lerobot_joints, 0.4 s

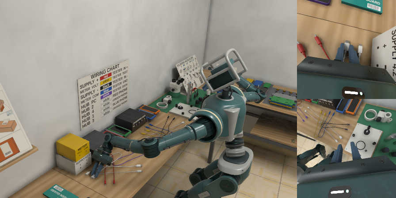R joints 115 120 -82 130 -64 82 -20, 291 -391 259, 54 40 -74, 59 -81 -1, 26. L joints 70 57 -85 68 -138 86 108, 515 579 16, 1 68 -73, 100 -2 0, 16. Torso joints 297. Base. Camera -373 1526 1087, 46 -78 -43, -85 -53 4
{"right_j1.pos": 115.4, "right_j2.pos": 119.5, "right_j3.pos": -82.0, "right_j4.pos": 130.0, "right_j5.pos": -63.7, "right_j6.pos": 81.9, "right_j7.pos": -19.9, "right_grip.pos": 24, "left_j1.pos": 69.7, "left_j2.pos": 56.8, "left_j3.pos": -85.0, "left_j4.pos": 68.2, "left_j5.pos": -137.8, "left_j6.pos": 85.7, "left_j7.pos": 107.9, "left_grip.pos": 14, "t1.pos": 296.6, "forward.pos": 0.0, "left.pos": 0.0, "turn_left.pos": 0.0}

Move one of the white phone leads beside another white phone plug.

{"right_j1.pos": 115.4, "right_j2.pos": 119.5, "right_j3.pos": -82.0, "right_j4.pos": 130.0, "right_j5.pos": -63.7, "right_j6.pos": 82.0, "right_j7.pos": -19.9, "right_grip.pos": 24, "left_j1.pos": 71.6, "left_j2.pos": 58.2, "left_j3.pos": -84.3, "left_j4.pos": 70.9, "left_j5.pos": -136.9, "left_j6.pos": 88.7, "left_j7.pos": 106.1, "left_grip.pos": 0, "t1.pos": 296.4, "forward.pos": 0.1, "left.pos": 0.0, "turn_left.pos": 0.0}
